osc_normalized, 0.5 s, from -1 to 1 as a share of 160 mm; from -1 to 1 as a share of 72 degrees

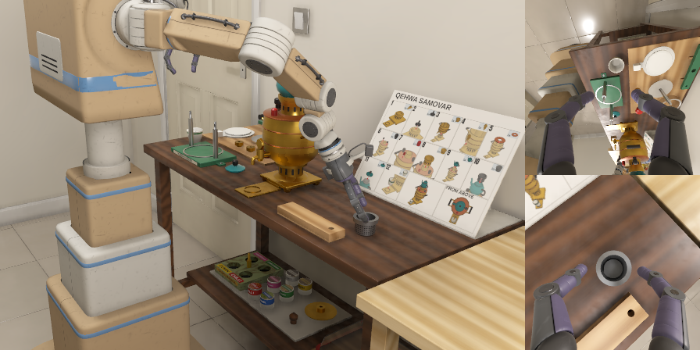R 404 -587 841, 36 -34 -87, -68 -74 0, 76, tips 0 -47 146, 0 46 147. L 428 338 1030, -2 -25 -97, 99 -12 1, 56, tips 0 37 146, 0 -36 147. Base. Camera -539 -1492 1392, 55 76 -34, 82 -58 1

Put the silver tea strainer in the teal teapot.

[0.010, -0.010, -0.099, 0.000, 0.000, 0.000, -0.20, 0.000, 0.000, 0.000, 0.000, 0.000, 0.000, 0.000, 0.000, 0.000, 0.000, 0.000, 0.000, 0.11, 0.000, 0.000, 0.000, 0.000, 0.000, 0.000, 0.000, 0.000, 0.000]
